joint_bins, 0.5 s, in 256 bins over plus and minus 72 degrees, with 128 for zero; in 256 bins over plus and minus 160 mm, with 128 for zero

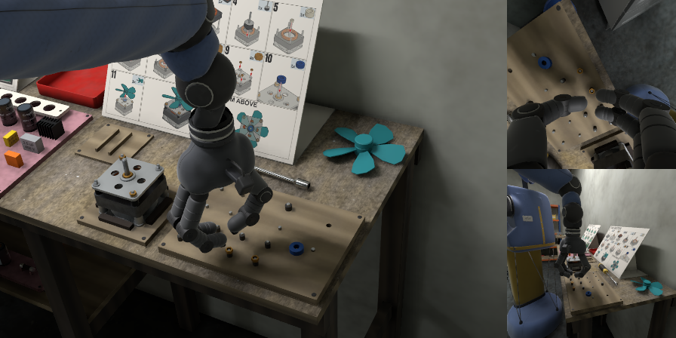R joints 116 27 -124 105 -64 17 -40, 759 -134 39, -1 -1 -100, -91 -42 1, 12, tips 0 -18 159, 15 16 160, -15 17 161. Torso joints 574. Camera 787 -917 766, 2 79 -62, 99 -9 -7

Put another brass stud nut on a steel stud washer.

127 128 128 128 128 128 127 20 128 128 128 128 128 128 128 128 128 128
